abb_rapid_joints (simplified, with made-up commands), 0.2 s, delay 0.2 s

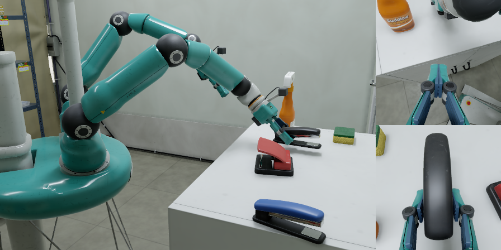R joints -2 46 81 95 -50 102, 691 -332 43, 49 -55 -67, -74 -67 1, 37. L joints -24 35 87 18 35 125, 572 -87 154, 30 -61 -73, -90 -44 0, 0. Torso joints 514. Camera 32 -1241 421, 31 90 -29, 94 -33 -2
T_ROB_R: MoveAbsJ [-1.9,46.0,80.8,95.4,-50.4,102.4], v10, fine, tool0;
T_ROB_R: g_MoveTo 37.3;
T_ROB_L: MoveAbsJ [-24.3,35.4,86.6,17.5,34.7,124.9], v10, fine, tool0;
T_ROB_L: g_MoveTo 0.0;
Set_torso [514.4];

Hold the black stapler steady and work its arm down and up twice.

T_ROB_R: MoveAbsJ [-1.4,55.0,66.1,101.1,-57.0,100.6], v300, fine, tool0;
T_ROB_R: g_MoveTo 27.7;
T_ROB_L: MoveAbsJ [-24.3,35.3,86.7,17.6,34.7,124.8], v10, fine, tool0;
